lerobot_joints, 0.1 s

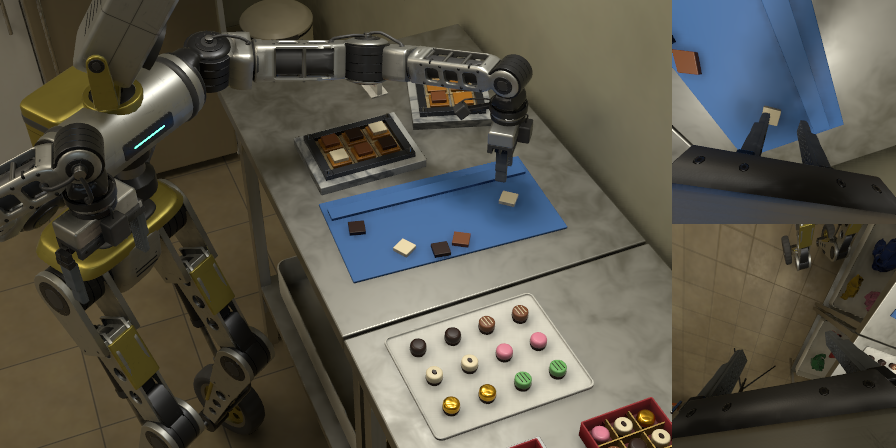R joints 149 60 -110 105 126 -113 48, 329 -289 315, 0 0 -100, 0 100 0, 110. L joints 78 46 -58 47 67 -100 12, 552 463 68, 2 0 -100, -28 96 -1, 39. Torso joints 398. Base. Camera 1203 -875 1329, -45 57 -69, 81 59 -4
{"right_j1.pos": 148.7, "right_j2.pos": 60.1, "right_j3.pos": -109.7, "right_j4.pos": 105.2, "right_j5.pos": 126.5, "right_j6.pos": -113.1, "right_j7.pos": 47.7, "right_grip.pos": 100, "left_j1.pos": 78.3, "left_j2.pos": 46.0, "left_j3.pos": -57.6, "left_j4.pos": 46.5, "left_j5.pos": 67.5, "left_j6.pos": -100.2, "left_j7.pos": 12.4, "left_grip.pos": 36, "t1.pos": 398.5, "forward.pos": 0.0, "left.pos": 0.0, "turn_left.pos": 0.0}

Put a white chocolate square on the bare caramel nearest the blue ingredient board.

{"right_j1.pos": 148.7, "right_j2.pos": 60.0, "right_j3.pos": -109.7, "right_j4.pos": 105.2, "right_j5.pos": 126.6, "right_j6.pos": -113.1, "right_j7.pos": 47.8, "right_grip.pos": 100, "left_j1.pos": 79.9, "left_j2.pos": 39.0, "left_j3.pos": -58.9, "left_j4.pos": 35.7, "left_j5.pos": 65.3, "left_j6.pos": -97.5, "left_j7.pos": 7.3, "left_grip.pos": 36, "t1.pos": 398.4, "forward.pos": 0.0, "left.pos": 0.0, "turn_left.pos": 0.0}
